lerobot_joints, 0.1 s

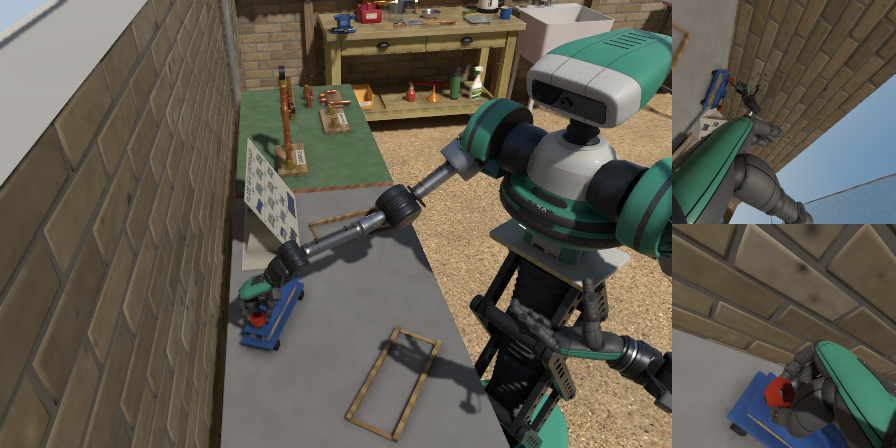R joints 49 19 -20 51 -1 -72 53, 654 -365 102, 0 0 -100, 69 -72 0, 18, tips 12 23 124, 16 68 125, 7 45 63, -10 43 56, -22 42 51. L joints -9 32 20 123 130 -55 92, 394 210 448, 8 -64 77, -62 57 54, 96, tips 15 12 123, 21 -106 124, 4 -106 125, -13 -107 122, -28 -104 102. Torso joints 385. Base. Camera 1022 481 1028, -48 -66 -58, -80 60 -2
{"right_j1.pos": 49.1, "right_j2.pos": 18.8, "right_j3.pos": -20.4, "right_j4.pos": 51.3, "right_j5.pos": -1.1, "right_j6.pos": -71.5, "right_j7.pos": 53.2, "right_grip.pos": 19, "right_thumb_x.pos": 12.2, "right_thumb_y.pos": 23.2, "right_thumb_z.pos": 123.9, "right_index_x.pos": 16.2, "right_index_y.pos": 68.3, "right_index_z.pos": 124.5, "right_middle_x.pos": 6.6, "right_middle_y.pos": 45.0, "right_middle_z.pos": 62.6, "right_ring_x.pos": -10.0, "right_ring_y.pos": 42.5, "right_ring_z.pos": 55.8, "right_little_x.pos": -22.1, "right_little_y.pos": 41.5, "right_little_z.pos": 50.7, "left_j1.pos": -8.9, "left_j2.pos": 32.2, "left_j3.pos": 19.8, "left_j4.pos": 123.4, "left_j5.pos": 130.2, "left_j6.pos": -55.4, "left_j7.pos": 92.0, "left_grip.pos": 100, "left_thumb_x.pos": 15.0, "left_thumb_y.pos": 12.0, "left_thumb_z.pos": 123.1, "left_index_x.pos": 21.1, "left_index_y.pos": -105.7, "left_index_z.pos": 124.2, "left_middle_x.pos": 4.0, "left_middle_y.pos": -106.2, "left_middle_z.pos": 125.3, "left_ring_x.pos": -12.6, "left_ring_y.pos": -106.9, "left_ring_z.pos": 121.5, "left_little_x.pos": -28.1, "left_little_y.pos": -104.4, "left_little_z.pos": 102.2, "t1.pos": 384.6, "forward.pos": 0.0, "left.pos": 0.0, "turn_left.pos": 0.0}

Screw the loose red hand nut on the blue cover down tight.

{"right_j1.pos": 49.8, "right_j2.pos": 18.3, "right_j3.pos": -20.4, "right_j4.pos": 50.1, "right_j5.pos": -2.2, "right_j6.pos": -72.1, "right_j7.pos": 55.0, "right_grip.pos": 4, "right_thumb_x.pos": 23.4, "right_thumb_y.pos": 66.5, "right_thumb_z.pos": 104.5, "right_index_x.pos": 22.6, "right_index_y.pos": 27.6, "right_index_z.pos": 103.7, "right_middle_x.pos": 6.6, "right_middle_y.pos": 45.0, "right_middle_z.pos": 62.5, "right_ring_x.pos": -10.2, "right_ring_y.pos": 42.7, "right_ring_z.pos": 55.7, "right_little_x.pos": -21.7, "right_little_y.pos": 41.5, "right_little_z.pos": 50.6, "left_j1.pos": -8.9, "left_j2.pos": 32.2, "left_j3.pos": 19.7, "left_j4.pos": 123.4, "left_j5.pos": 130.2, "left_j6.pos": -55.4, "left_j7.pos": 92.0, "left_grip.pos": 100, "left_thumb_x.pos": 15.0, "left_thumb_y.pos": 12.0, "left_thumb_z.pos": 123.1, "left_index_x.pos": 21.1, "left_index_y.pos": -105.6, "left_index_z.pos": 124.2, "left_middle_x.pos": 4.0, "left_middle_y.pos": -106.2, "left_middle_z.pos": 125.3, "left_ring_x.pos": -12.6, "left_ring_y.pos": -106.9, "left_ring_z.pos": 121.5, "left_little_x.pos": -28.1, "left_little_y.pos": -104.4, "left_little_z.pos": 102.2, "t1.pos": 384.6, "forward.pos": 0.0, "left.pos": -0.1, "turn_left.pos": 0.0}
